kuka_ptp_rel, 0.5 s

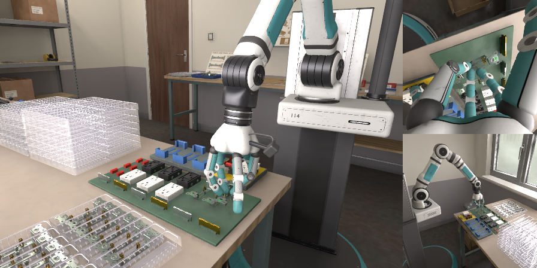R joints 14 27 113 0 33 66, 565 -123 804, 13 -3 -99, 16 -99 5, 10, tips 0 -9 147, 111 -36 129, 13 18 147, -3 8 147, -117 -38 125. Torso joints 573. Base. Camera 1071 61 1103, -85 -43 -30, -45 89 0

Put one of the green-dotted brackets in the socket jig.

PTP_REL {A1 12.37, A2 -9.92, A3 12.13, A4 3.75, A5 -1.66, A6 -15.02}
GRIP(0.0)
